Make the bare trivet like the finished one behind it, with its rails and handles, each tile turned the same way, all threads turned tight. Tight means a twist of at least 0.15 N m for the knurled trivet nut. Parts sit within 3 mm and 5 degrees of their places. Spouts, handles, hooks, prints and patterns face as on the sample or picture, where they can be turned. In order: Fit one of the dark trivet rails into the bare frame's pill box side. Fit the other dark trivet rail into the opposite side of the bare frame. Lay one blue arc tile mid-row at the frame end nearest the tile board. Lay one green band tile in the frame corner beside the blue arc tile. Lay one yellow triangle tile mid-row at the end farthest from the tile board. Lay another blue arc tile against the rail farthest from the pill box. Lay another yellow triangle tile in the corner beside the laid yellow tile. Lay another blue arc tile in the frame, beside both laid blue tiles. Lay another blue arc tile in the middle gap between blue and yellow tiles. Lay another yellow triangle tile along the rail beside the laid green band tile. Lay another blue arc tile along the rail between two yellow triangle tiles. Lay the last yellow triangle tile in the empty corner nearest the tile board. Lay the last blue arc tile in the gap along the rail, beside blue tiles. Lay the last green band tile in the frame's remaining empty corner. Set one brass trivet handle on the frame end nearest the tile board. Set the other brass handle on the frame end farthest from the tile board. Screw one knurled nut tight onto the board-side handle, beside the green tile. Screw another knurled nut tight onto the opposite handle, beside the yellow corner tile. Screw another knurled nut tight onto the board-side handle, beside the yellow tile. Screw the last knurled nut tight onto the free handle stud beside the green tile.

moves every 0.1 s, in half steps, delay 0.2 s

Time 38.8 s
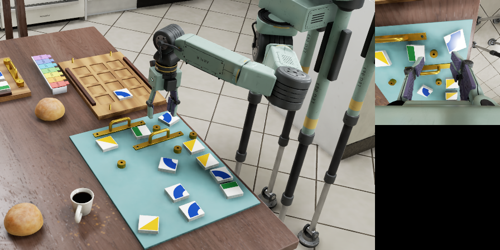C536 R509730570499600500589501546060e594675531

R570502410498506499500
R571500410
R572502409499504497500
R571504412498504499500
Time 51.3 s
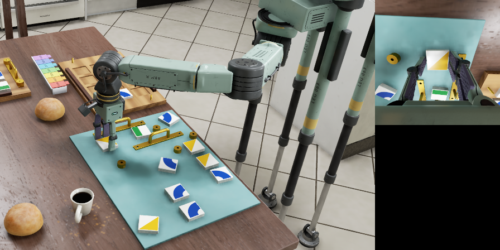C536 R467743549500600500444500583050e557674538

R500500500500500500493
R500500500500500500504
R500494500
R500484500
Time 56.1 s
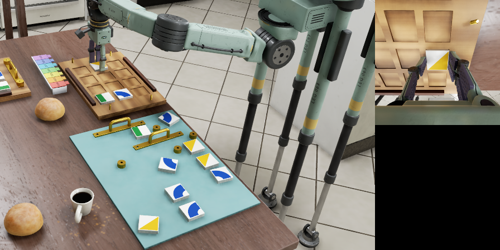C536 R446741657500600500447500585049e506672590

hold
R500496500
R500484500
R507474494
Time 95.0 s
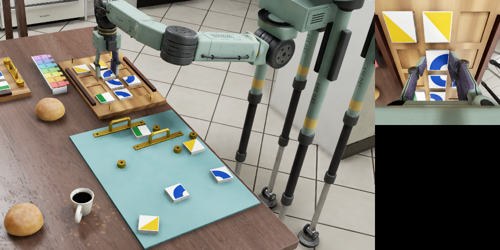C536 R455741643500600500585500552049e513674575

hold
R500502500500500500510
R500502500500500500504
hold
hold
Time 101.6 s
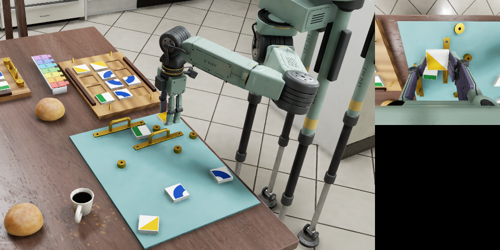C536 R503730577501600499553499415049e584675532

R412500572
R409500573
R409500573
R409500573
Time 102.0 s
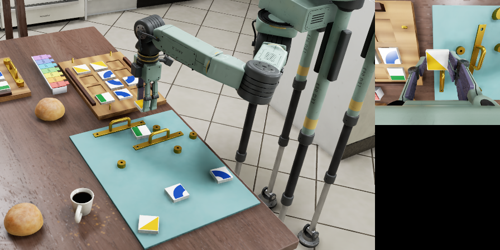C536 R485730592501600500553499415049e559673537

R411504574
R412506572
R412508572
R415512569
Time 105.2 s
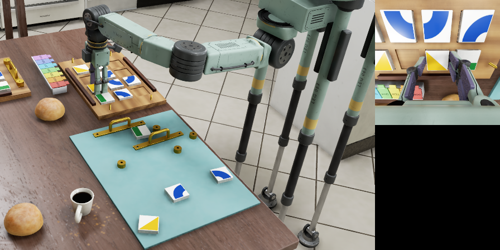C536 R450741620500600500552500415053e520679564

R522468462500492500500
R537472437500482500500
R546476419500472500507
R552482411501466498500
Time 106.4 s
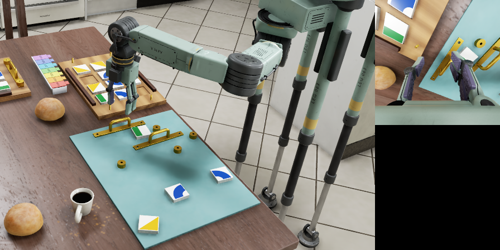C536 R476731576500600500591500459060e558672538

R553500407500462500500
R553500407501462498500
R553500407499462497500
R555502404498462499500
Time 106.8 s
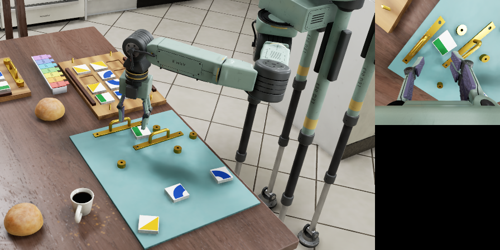C536 R489730554500600501599500489060e575671533

R554504405498462499500
R556504406500460500500
R553504407500462500500
R553506407500462500500
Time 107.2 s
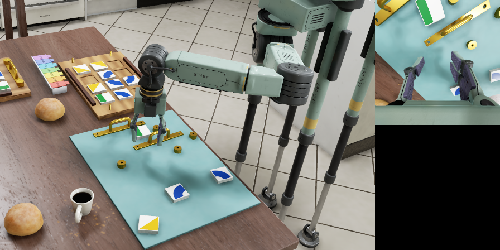C536 R499731537500600500599500513060e590671532

R554508405498462499500
R552508411498462499500
R552510411498464499500
R545514421500472500500
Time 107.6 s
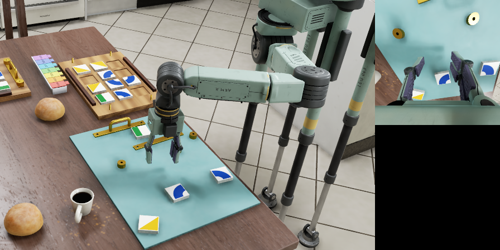C536 R511732518500600500592500539060e600672533

R537516435500482500500
R528518453500490500500
R515518474498496499500
R507514488
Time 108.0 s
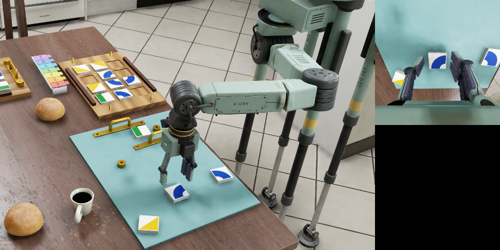C536 R519736504500600501585500553060e605674533

R502508496
hold
hold
hold
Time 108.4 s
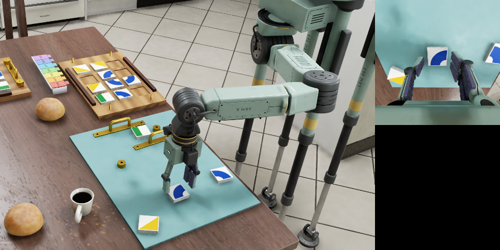C536 R520738503500600500585500553060e605675533

R500510500
R500522500
R500528500
R500522500
R500512500
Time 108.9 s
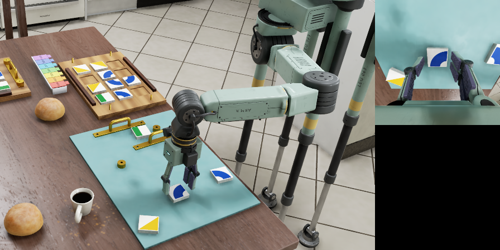C536 R520740503500600500585500553060e605677533

hold
hold
R500500500500500500484
hold
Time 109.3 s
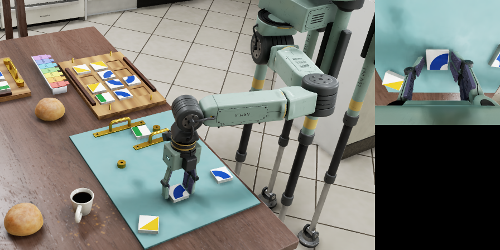C536 R520743503500600500585500553060e605677533

hold
hold
hold
hold
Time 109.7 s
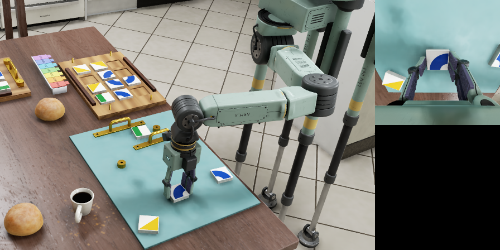C536 R520743503500600500585500553050e605678533

R500500500500500500493
R500500500500500500504
R500494500
R500482500
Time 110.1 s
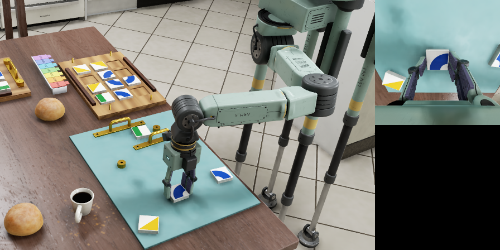C536 R520743503500600500585500553049e605677533

R494470510
R483464530500496500500
R467464554500488500500
R456470575500478500500
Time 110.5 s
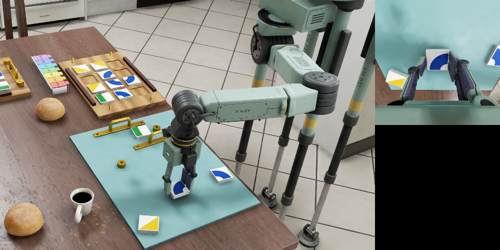C536 R518737507500600499584500555049e605675533

R448480589500472500500
R446484595502468501500
R442486599502464501500
R443490598502464501500
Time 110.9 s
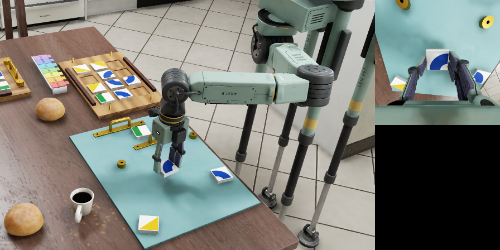C536 R508733523500600499573500568049e598670533

R443492596500464500500
R443494598502464501500
R443494598500464500500
R445496598502464501500
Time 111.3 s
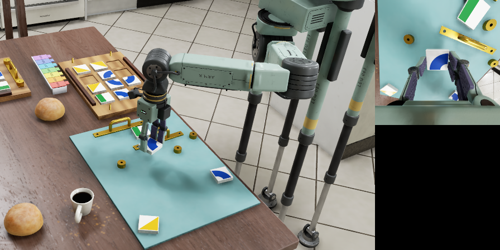C536 R495731545500600500550500586049e586666534

R443498598502464501500
R443498596500466500500
R443500598500464500500e420494521
R445500596500464500500e422492526
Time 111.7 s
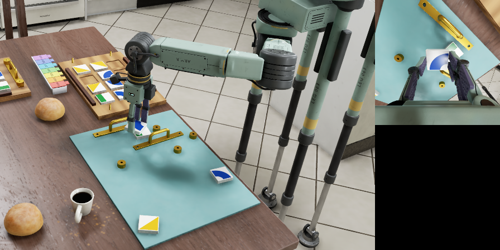C536 R483730565501600500527500596049e570662537

R445500596501464503500e420492532
R443498596499466502500
R443500596500466500500
R443502596502464501500
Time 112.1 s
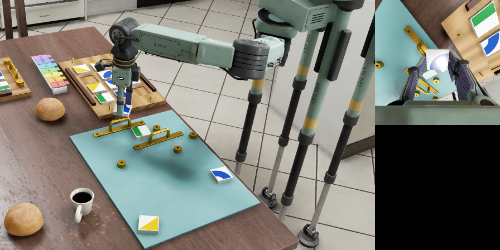C536 R471730585501600499502501600049e553660543

R445504598501464503500
R445504596499464502500
R443504596500466500500
R442506599500464500500
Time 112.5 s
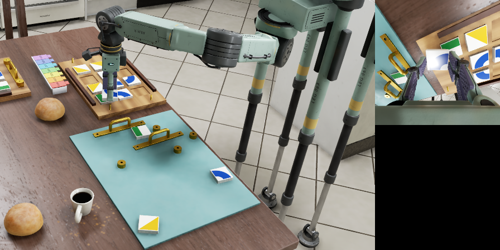C536 R459731604501600500476501597049e536660554

R444508594501466503500
R446510595501466503500
R451512583499472502500
R459514574500480500500
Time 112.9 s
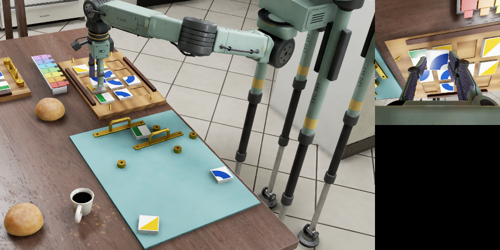C536 R448733622501600500456500590049e521661569

R469514554501488503500
R480518533
R489516517
R495510507500500500500
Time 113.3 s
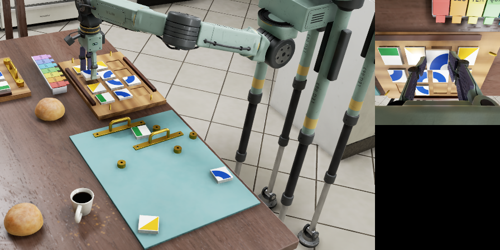C536 R441736634500600500447500585049e513664579

hold
R501500498
hold
hold
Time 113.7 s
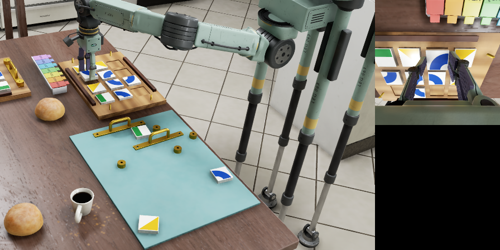C536 R441737634500600500447500585049e512665580

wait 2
R500502500
R500508500
R500512500
R500512500
R500510500
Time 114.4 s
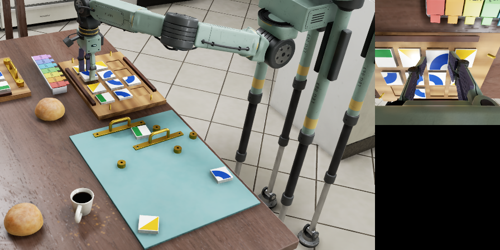C536 R441738634500600500447500585049e512666580

R500512500
R500510500
hold
hold
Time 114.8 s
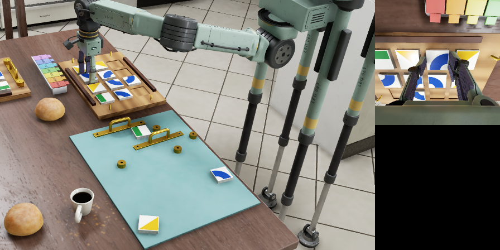C536 R441741634500600500447500585049e512667580

R502502501500500500510
R502502501500500500504
R500502500
hold
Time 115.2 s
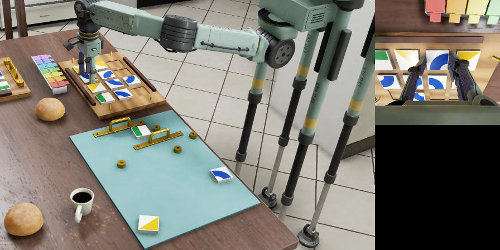C536 R441741634500600500447500585053e512667580

R500496500
R500484500
R503474493
R511470468500502500500
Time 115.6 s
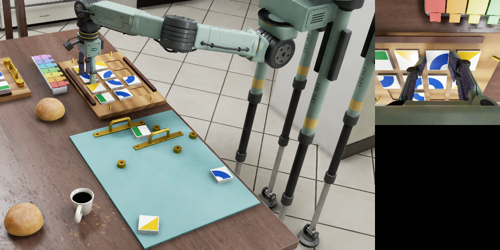C536 R441740634500600500447500585053e512666580

R522470440500504500507
R532474412500506500500
R537480399500508500500
R538486390500510500500
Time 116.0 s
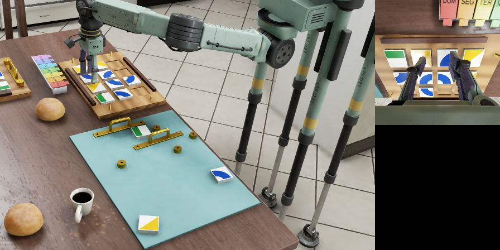C536 R446734621500600500450500587061e518662572

R538490390501512498500
R540492391501512498500
R540494393499512497500
R540494391498510499500
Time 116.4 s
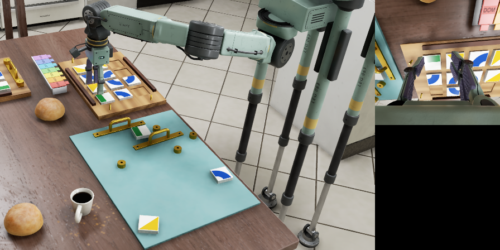C536 R455732598500600500457500591060e532660557

R540494393500510500500
R539496389500510500500
R539498389501512498500
R538500392499512497500
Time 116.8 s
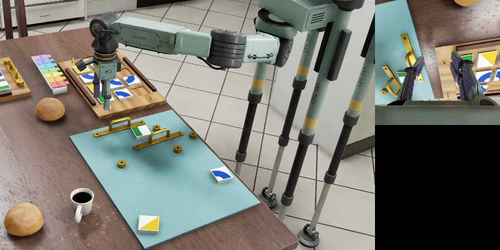C536 R462731579500600500464500593060e547660547

R538500390498512499500
R540500391498512499500
R541500389500510500500
R540500391500510500500
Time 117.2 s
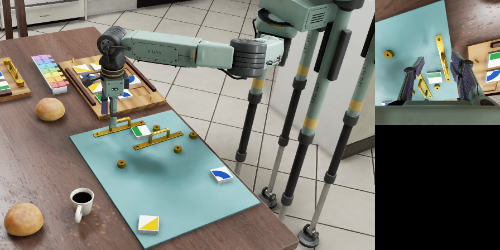C536 R472730554500600500473500596060e559661540

R540500391500510500500
R540500391498512499500
R540502391498512499500
R538504390498512499500
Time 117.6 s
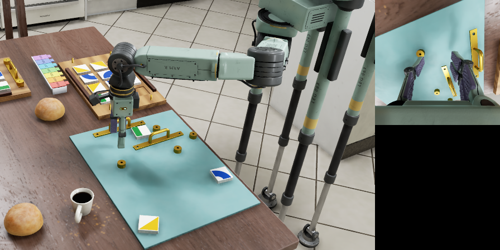C536 R479730534500600500479500598060e570664536

R539504389500510500500
R540504391500510500500
R540506391500512500500
R540506391498512499500
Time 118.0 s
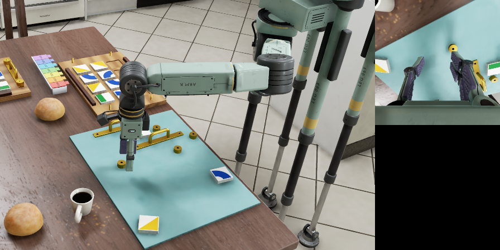C536 R489731509500600501488499599060e575667534

R538508392498510499500
R540510393498510499500
R537512399498510499500
R533512410497508501500
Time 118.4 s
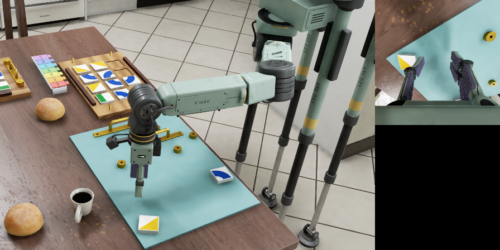C536 R498733487500600501496499600060e575672533

R525514428
R516516450498502499500
R508518471
R500512489
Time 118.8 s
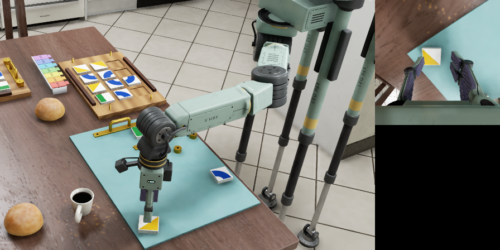C536 R503736474500600501499499600060e571676533

R502506496
R500502500
hold
hold
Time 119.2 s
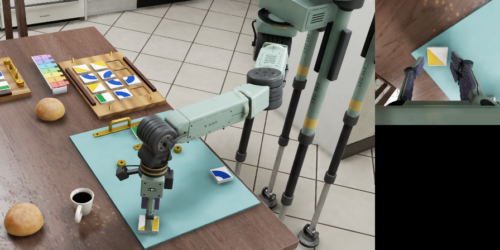C536 R503737473500600500499500600060e570677533

hold
R500510500
R500522500
R500528500
R498522499
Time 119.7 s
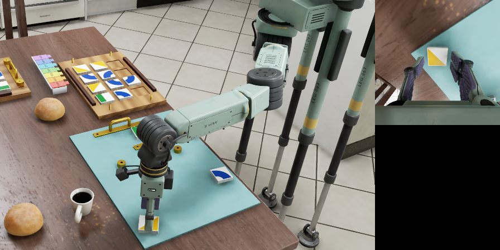C536 R503739473501600500499500600060e570678533

R500512500
hold
hold
R500500500500500500484
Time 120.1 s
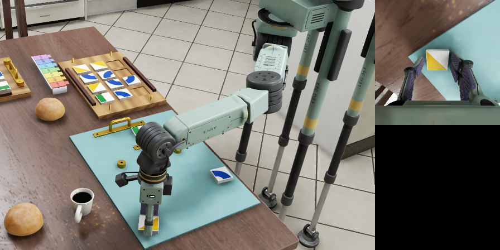C536 R503743473501600500499500600060e570680533

hold
hold
hold
hold
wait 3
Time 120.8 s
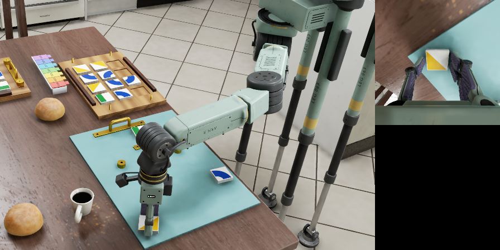C536 R503743473501600500499500600051e570680533

hold
R498498499500500500493
R498498499500500500504
R500488500
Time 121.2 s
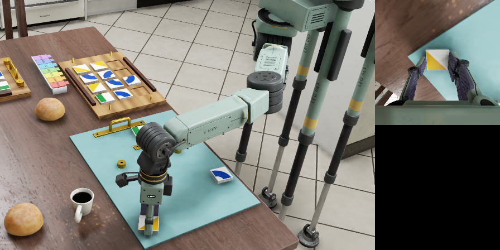C536 R503743473501600500499500600049e570680533

R500476504
R500466522
R496464546500498500500
R493468575500494500500
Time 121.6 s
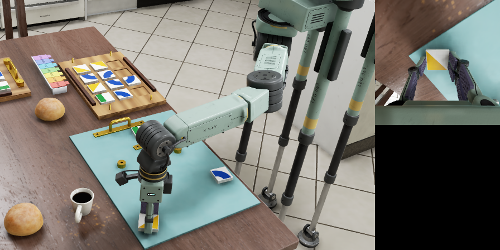C536 R502738475500600500499500600049e571677533

R491474596502492501500
R490480608502490501500
R490484608502488501500
R489488612502486501500
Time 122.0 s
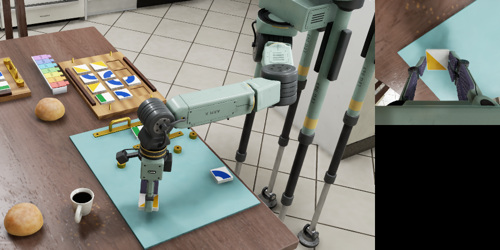C536 R501733492500600499494501600049e582670533

R489492612503486499500
R489494612503488499500
R488494614502488501500
R489494612502488501500
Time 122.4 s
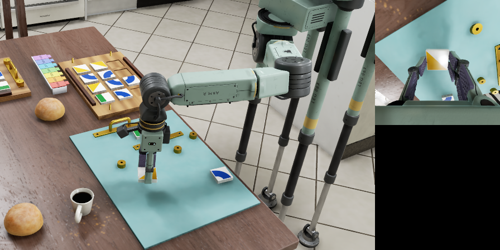C536 R498731512500600499486501599049e586665534

R489496610503488499500
R489500612503488499500e486494503
R489500612502486501500e484512498
R489500610502488501500e477508499
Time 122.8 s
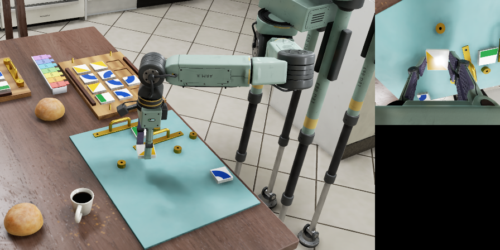C536 R496730538500600499476501597049e585661535

R489498612502488501500e467494506
R489498612500488500500e462488508
R490500613500488500500e454514503
R489500610503488499500e449514503
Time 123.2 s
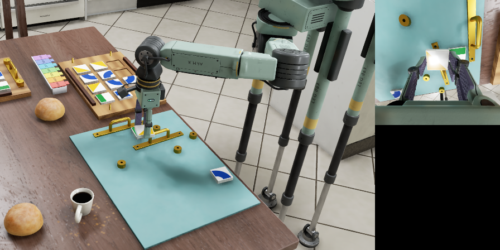C536 R493730558500600499468500595049e579660536

R489500612503488499500e442504511
R489498610502488501500
R490500613500488500500
R489502610500488500500e425514519
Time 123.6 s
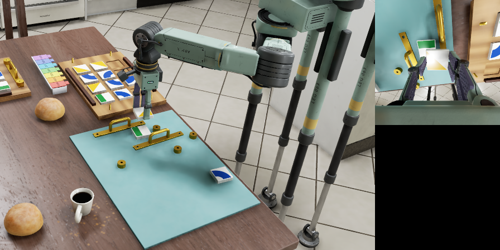C536 R491730584500600500459500591049e567661538

R489504612502488501500e419524523
R489508610502488501500e421514530
R492512605500488500500
R492516592500490500500
